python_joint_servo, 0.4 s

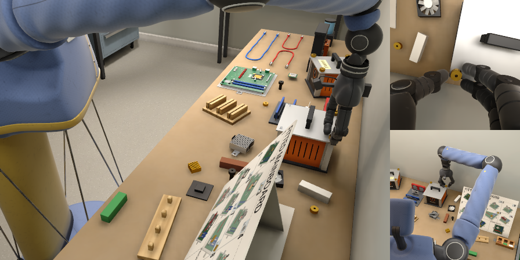R joints 112 33 -120 87 -73 19 69, 873 -255 138, 0 1 -100, 29 96 1, 20, tips 0 -22 177, 15 21 178, -15 21 178. Torso joints 647. Base. Camera 463 -979 662, 4 82 -57, 100 -4 1
arm.servo_j([1.954, 0.569, -2.093, 1.514, -1.276, 0.335, 1.210])
arm.gripper.move(0.020)
arm.move_thumb(0.000, -0.022, 0.177)
arm.move_index(0.015, 0.021, 0.178)
arm.move_middle(-0.015, 0.021, 0.178)
torso.move(0.647)
base.move(0.000, 0.000, 0.000)

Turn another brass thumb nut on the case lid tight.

arm.servo_j([2.010, 0.536, -2.202, 1.526, -1.188, 0.384, 0.433])
arm.gripper.move(0.021)
